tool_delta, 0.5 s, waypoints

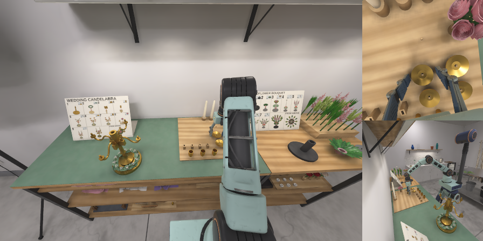R 262 640 611, 0 100 1, 100 0 5, 80. Base. Camera 677, 0 64 77, 100 0 0

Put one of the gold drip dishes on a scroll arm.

R500500500500500500474 B499500500
